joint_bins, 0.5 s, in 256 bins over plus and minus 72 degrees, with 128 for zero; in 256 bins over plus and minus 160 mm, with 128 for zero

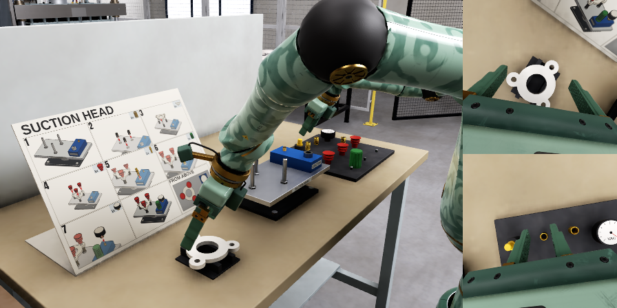R joints 60 42 -54 95 73 -95 -107, 600 -263 80, 46 -1 -89, -4 -100 -1, 36. L joints -51 122 27 108 -128 47 64, 515 401 73, 41 11 -91, 26 -97 0, 110. Torso joints 313. Base. Camera 75 951 482, 52 -78 -35, -83 -56 0

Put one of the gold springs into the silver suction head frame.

121 128 127 126 120 135 125 84 128 128 128 128 128 128 128 255 128 128 128 128
